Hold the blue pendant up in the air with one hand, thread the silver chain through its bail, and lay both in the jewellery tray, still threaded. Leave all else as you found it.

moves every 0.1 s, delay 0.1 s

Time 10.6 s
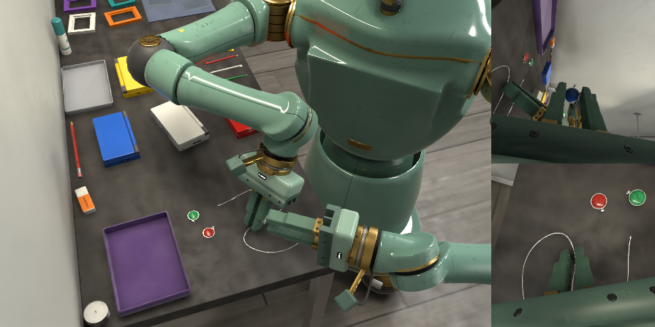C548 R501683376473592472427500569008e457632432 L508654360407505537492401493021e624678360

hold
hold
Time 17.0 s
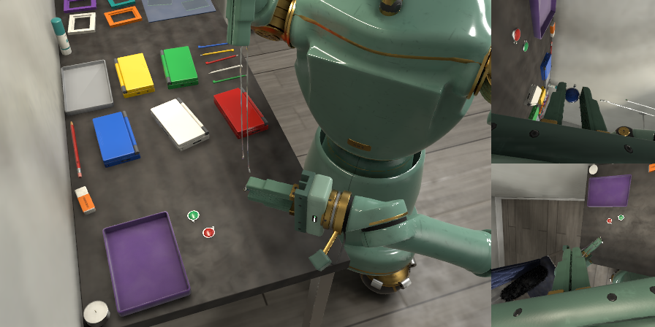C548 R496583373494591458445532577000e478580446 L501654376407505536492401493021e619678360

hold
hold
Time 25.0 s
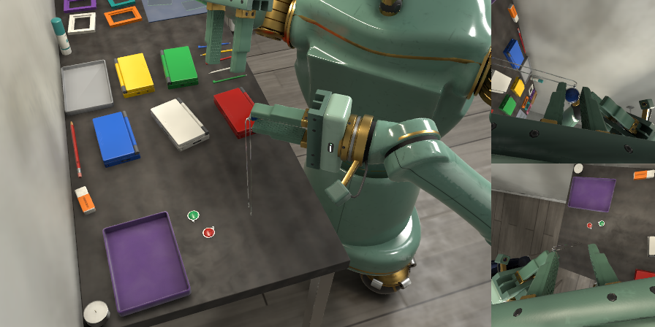C548 R489604393487589457429521567044e455594460 L502617378407507536491400497021e612654351

R483505540503487512500 L493499499492500500500
R484505538503488512508 L490499499490500499500
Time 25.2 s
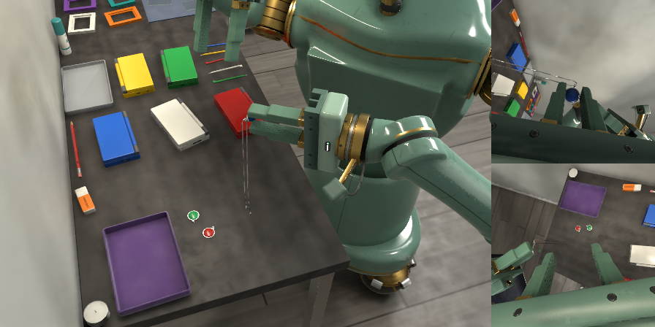C548 R486605402483589457421514560052e452594468 L500617378407509535491400503021e611652351

R486504534502489510500 L488500498488499499500
R487504530502491509500 L486500497485499499500
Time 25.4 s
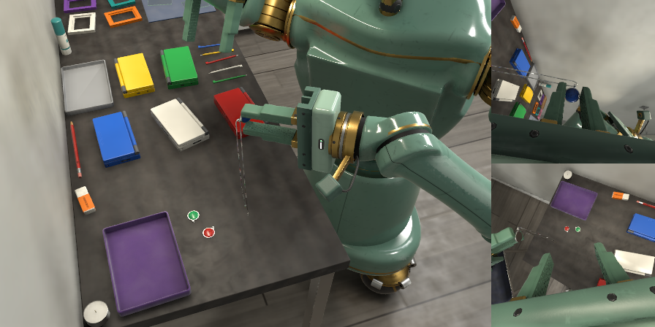C548 R483606409480587456415507553060e450596476 L498617377407513534490401511021e609649351

R491503521501494506500 L484500497483499499500
R495501512501496504500 L483499497482499498500
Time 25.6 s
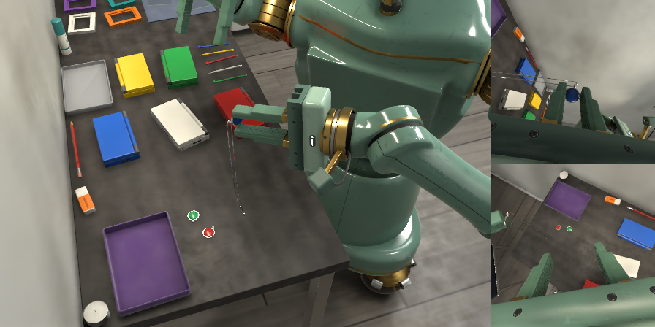C548 R480607414477587455412502548060e449597481 L494617376407518532489403524021e606645351

R498500506 L483499496482499498500
L483500496482498498500
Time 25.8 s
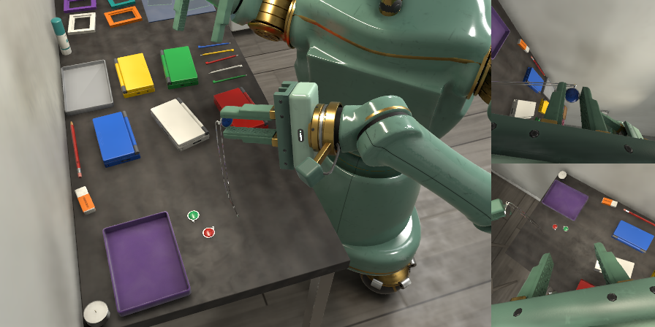C548 R480607415477586455411500546060e449597482 L490617375407524529488408537021e603641351

L483500496482498499500
L483499496482499499500
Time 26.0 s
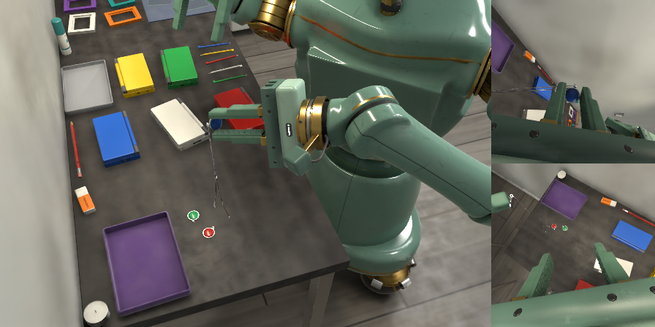C548 R480607415477587456412500547060e449597482 L486617374407528524486414549021e600636352

L483499496482499499500
L483499496482499498500
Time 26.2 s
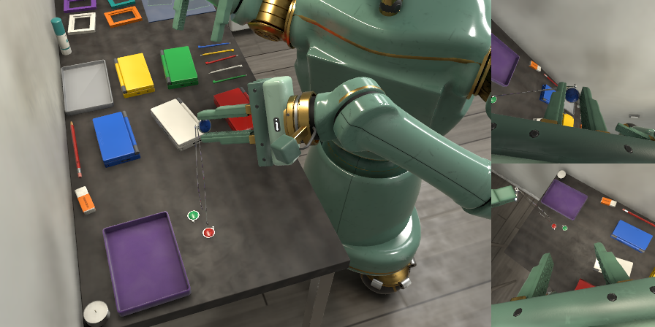C548 R480607415477587456412500547060e449597482 L482617373407532520486421560021e597632353

L483498496482499498500
L483498496482499499500
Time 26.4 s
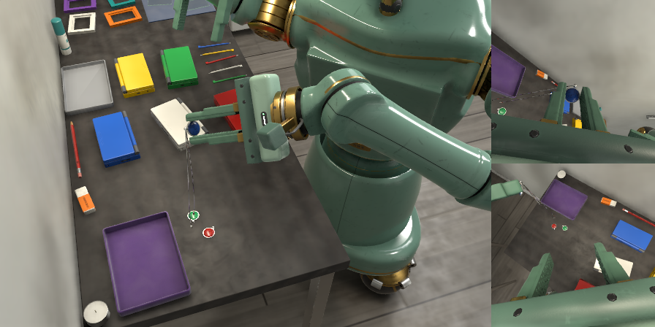C548 R480607415477587456412500547060e449597482 L477617372408537513484433572021e594628355

L483498495482499499500
L483498495481499499500
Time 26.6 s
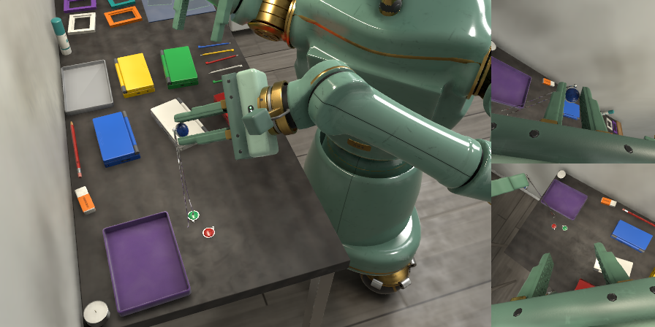C548 R480607415477587456412500547060e449597482 L474617371408538509483441579021e591625357

L483498496481498499500
L483498496482498499500
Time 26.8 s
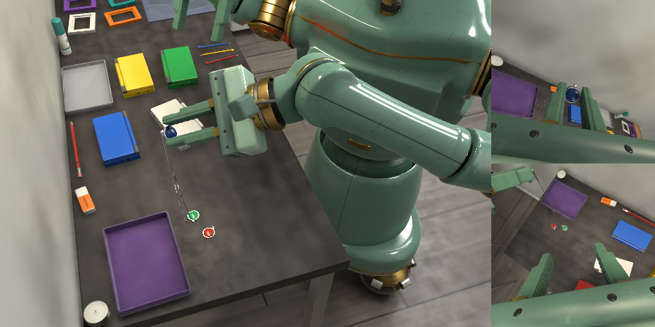C548 R480607415477587456412500547060e449597482 L470617370408540503482453586021e588621359

L483498495482499499500
L483498495482499498500
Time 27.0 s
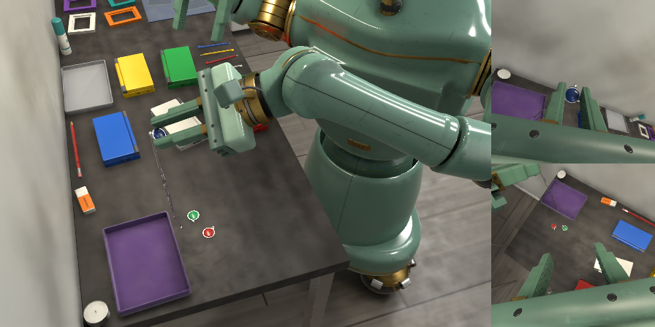C548 R480607415477587456412500547060e449597482 L466617369409541495481469593021e584618362

L484498496483499498500
L486497497485499499500
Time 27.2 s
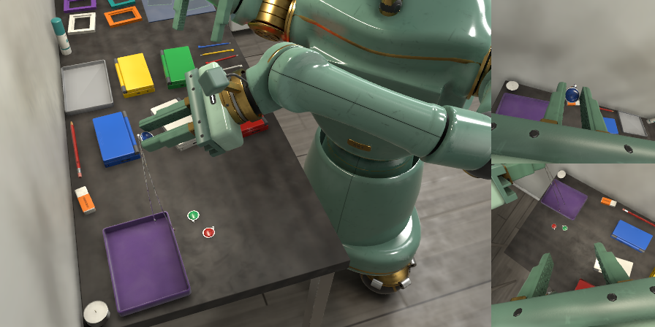C548 R480607415477587456412500547060e449597482 L463617368410542491480478596021e581616365

L488497497487499500500
L490498497489499500500
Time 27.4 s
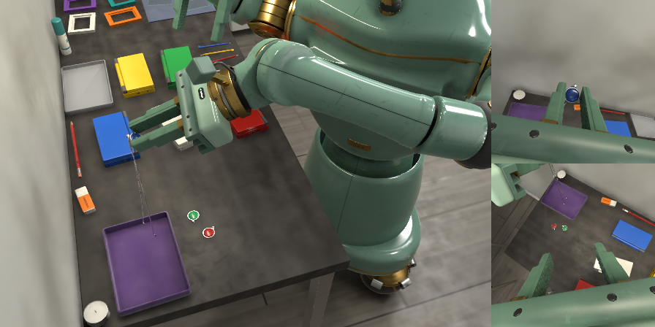C548 R480607415477587456412500547060e449597482 L460616367410541486480488597021e578614367

L492498498491500499500
L494498500493500499500
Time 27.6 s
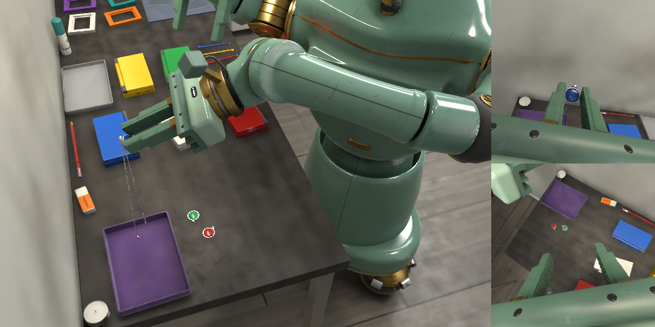C548 R480607415477587456412500547060e449597482 L458616366410541483480495598021e577613369

L496498500495499500500
L498499500497500500500
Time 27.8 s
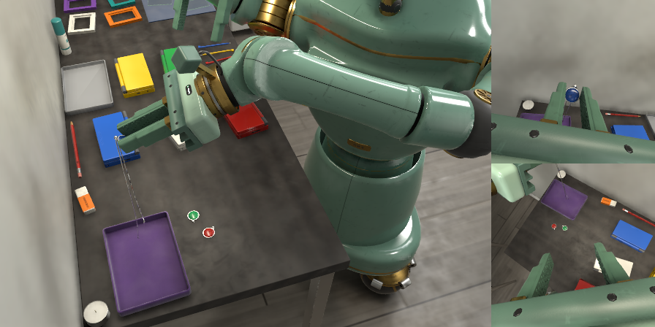C548 R480607415477587456412500547060e449597482 L457616366410540481479499598021e576613370

L499500500
hold
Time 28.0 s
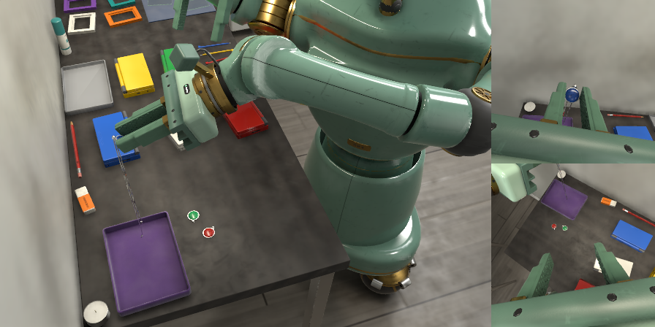C548 R480607415477587456412500547060e449597482 L456616366410540481479500598021e575613370

hold
hold
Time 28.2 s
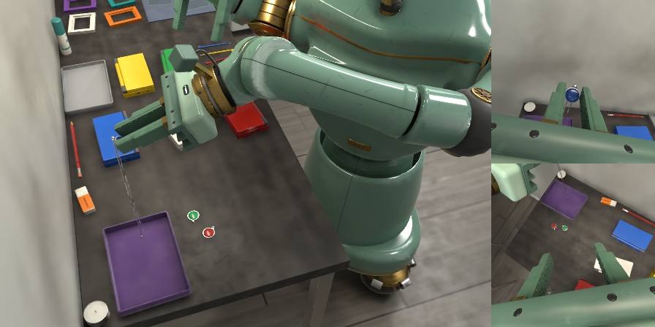C548 R480607415477587456412500547060e449597482 L456616366410540481479500598021e575613370

hold
hold
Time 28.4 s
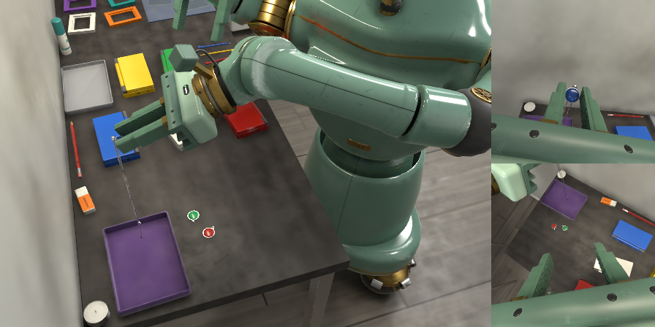C548 R480607415477587456412500547060e449597482 L456616366410540481479500598021e575613370

hold
hold
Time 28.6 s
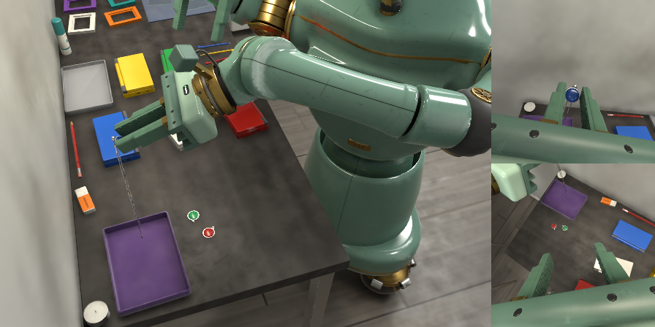C548 R480607415477587456412500547060e449597482 L456616366410540481479500598021e575613370

hold
hold
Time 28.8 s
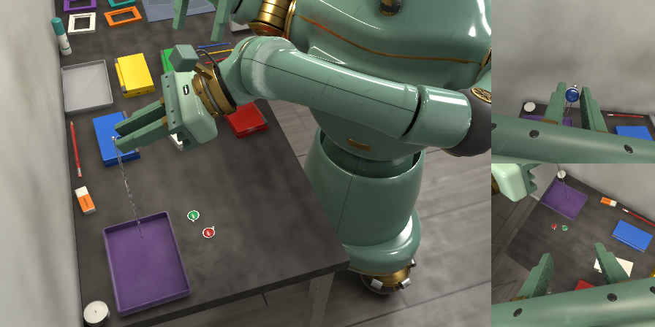C548 R480607415477587456412500547060e449597482 L456616366410540481479500598021e575613370

hold
hold
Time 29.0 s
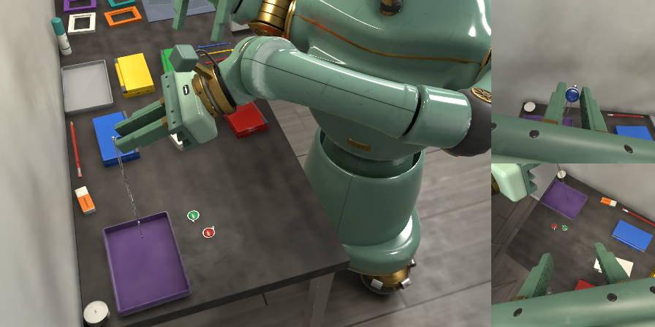C548 R480607415477587456412500547060e449597482 L456616366410540481479500598021e575613370

hold
hold
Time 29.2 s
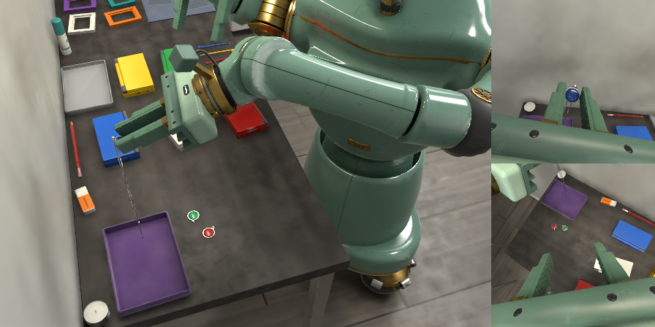C548 R480607415477587456412500547060e449597482 L456616366410540481479500598021e575613370

hold
hold
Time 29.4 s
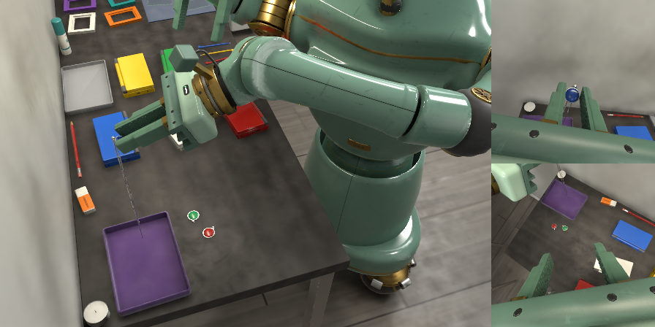C548 R480607415477587456412500547060e449597482 L456616366410540481479500598021e575613370

hold
hold
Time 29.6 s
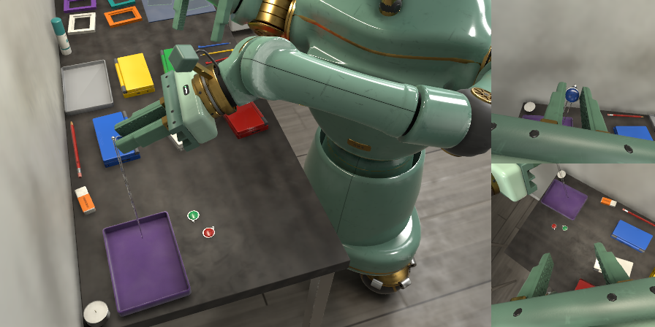C548 R480607415477587456412500547060e449597482 L456616366410540481479500598021e575613370

hold
hold
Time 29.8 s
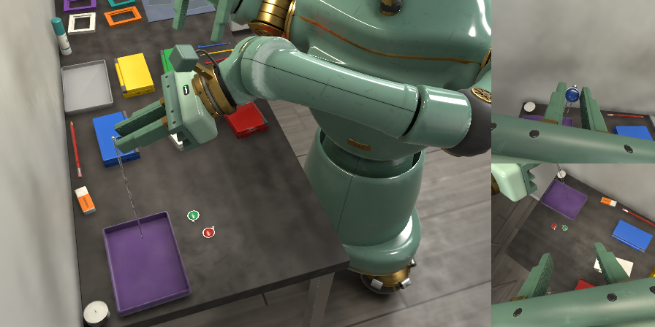C548 R480607415477587456412500547060e449597482 L456616366410540481479500598021e575613370

hold
hold
